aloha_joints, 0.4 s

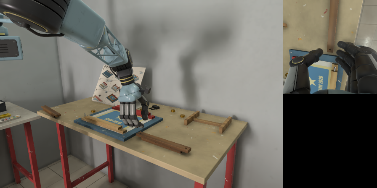R joints 77 93 65 123 57 -67 34, 587 -199 96, 24 -10 -97, -91 -38 -19, 42, tips 0 -34 176, 30 32 178, 0 31 178, -30 31 178. Torso joints 788. Camera 168 -948 433, 48 84 -25, 86 -50 -2
[1.343, 1.622, 1.134, 2.154, 1.003, -1.169, 0.595, 0.28, 0.000, -0.034, 0.176, 0.030, 0.032, 0.178, 0.000, 0.031, 0.178, -0.030, 0.031, 0.178, 0.788]

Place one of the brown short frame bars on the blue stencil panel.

[1.280, 1.611, 1.171, 1.794, 1.417, -1.187, 0.185, 0.28, 0.000, -0.034, 0.176, 0.030, 0.032, 0.178, 0.000, 0.032, 0.178, -0.030, 0.031, 0.178, 0.792]
